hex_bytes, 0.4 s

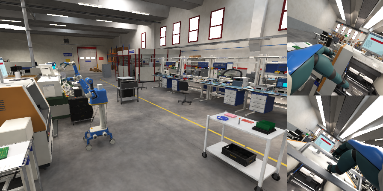R -1549 128 2913, -54 68 -50, -61 -72 -34, 34, tips 15 23 124, 21 72 125, 5 71 125. L -1278 329 2431, -91 34 23, 29 14 95, 96, tips 15 12 123, 21 -106 124, 4 -106 125. Base. Camera 1805, 0 23 97, 100 1 0

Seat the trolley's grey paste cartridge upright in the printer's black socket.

8027DE777800800800A058007F2800800800800800800800800800800800800800000800800800800800800800800800800800800
